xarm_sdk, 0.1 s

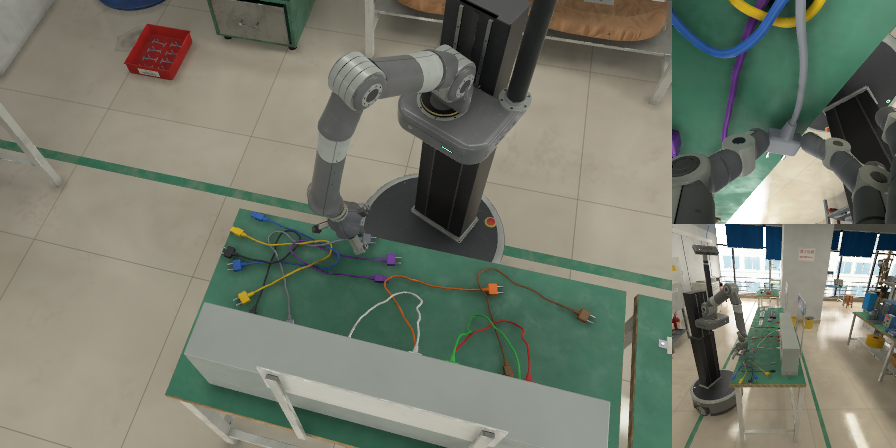R 414 -13 811, -26 26 -93, -68 -73 -1, 29, tips 0 -26 175, 30 95 176, 0 26 177, -30 97 176. Base. Camera 1091 554 2471, -35 -35 -87, -64 77 -5
arm.set_servo_cartesian([413.5, -13.3, 811.4, -179.3, 21.4, -42.8])
arm.set_gripper_position(163)
arm.move_thumb(0.0, -26.3, 174.7)
arm.move_index(30.3, 94.6, 176.4)
arm.move_middle(0.0, 26.3, 177.0)
arm.move_ring(-30.3, 96.6, 175.9)
base.move(0.0, 0.0, 0.0)

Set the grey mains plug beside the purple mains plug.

arm.set_servo_cartesian([413.3, -13.9, 811.9, -179.4, 21.3, -42.9])
arm.set_gripper_position(80)
arm.move_thumb(0.0, -7.3, 167.7)
arm.move_index(30.3, 94.2, 176.5)
arm.move_middle(0.0, -3.7, 165.0)
arm.move_ring(-30.3, 96.2, 176.1)
base.move(0.1, 0.0, 0.0)
